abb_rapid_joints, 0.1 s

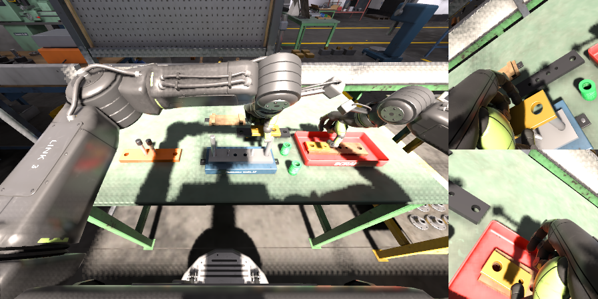R joints 85 77 -78 109 75 -64 37, 492 -360 65, -1 10 -100, 100 -2 -1, 31, tips 16 15 107, 16 79 108, 6 44 74, -10 40 66, -22 39 59. L joints 102 2 -82 98 65 -95 96, 435 -120 143, 1 -11 -99, -100 0 -1, 22, tips 17 -21 107, 18 -71 108, 6 -45 63, -10 -42 56, -22 -42 51. Torso joints 321. Base. Head 0 48. Camera 100 -4 438, 67 0 -74, 0 -100 0
T_ROB_R: MoveAbsJ [85.0,77.1,-78.1,108.8,74.5,-63.9,37.4], vmax, fine, tool0;
T_ROB_R: g_MoveTo 31.3;
T_ROB_R: Set_thumb [16.2,15.1,107.2];
T_ROB_R: Set_index [15.7,78.9,107.8];
T_ROB_R: Set_middle [6.3,43.7,73.9];
T_ROB_R: Set_ring [-9.8,40.5,65.6];
T_ROB_R: Set_little [-21.5,39.3,59.3];
T_ROB_L: MoveAbsJ [102.0,1.8,-81.7,98.4,65.2,-95.2,96.2], vmax, fine, tool0;
T_ROB_L: g_MoveTo 21.9;
T_ROB_L: Set_thumb [16.8,-21.1,106.8];
T_ROB_L: Set_index [17.7,-71.2,108.1];
T_ROB_L: Set_middle [6.1,-44.8,62.9];
T_ROB_L: Set_ring [-10.1,-42.0,56.3];
T_ROB_L: Set_little [-22.0,-41.7,51.1];
Set_torso [320.8];
Set_base [0.0,0.0,0.0];
Set_head [0.1,47.9];

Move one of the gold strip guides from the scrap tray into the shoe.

T_ROB_R: MoveAbsJ [85.0,77.0,-78.1,108.8,74.5,-64.0,37.5], vmax, fine, tool0;
T_ROB_R: g_MoveTo 31.5;
T_ROB_R: Set_thumb [15.8,14.9,107.6];
T_ROB_R: Set_index [15.7,79.1,107.8];
T_ROB_R: Set_middle [6.3,43.7,74.0];
T_ROB_R: Set_ring [-9.8,40.6,65.2];
T_ROB_R: Set_little [-21.4,39.6,59.2];
T_ROB_L: MoveAbsJ [101.5,1.1,-82.0,98.5,64.8,-95.1,96.9], vmax, fine, tool0;
T_ROB_L: g_MoveTo 6.9;
T_ROB_L: Set_thumb [17.4,-29.6,104.3];
T_ROB_L: Set_index [18.8,-62.2,105.0];
T_ROB_L: Set_middle [6.1,-44.4,63.0];
T_ROB_L: Set_ring [-10.5,-41.5,56.7];
T_ROB_L: Set_little [-21.4,-41.3,51.1];
Set_base [-0.1,0.2,0.0];
Set_head [0.0,47.8];
